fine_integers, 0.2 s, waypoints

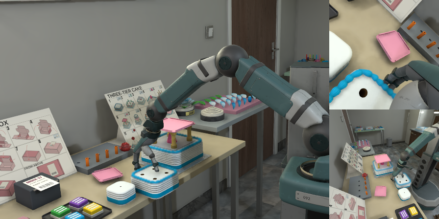R -15 -621 826, 8 30 -95, -19 -93 -31, 77, tips 15 1 124, 23 92 125, 6 92 125. Base. Camera 1155 99 1413, -85 -46 -25, -46 88 -5
-1509,-62105,82594,-28180,2902,-761,7652,1522,62,12414,2332,9207,12532,630,9221,12544,0,0,0

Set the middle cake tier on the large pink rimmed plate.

-1484,-62219,83054,-28123,3005,-867,7513,1533,52,12412,2304,9046,12539,635,9128,12544,17,0,-3
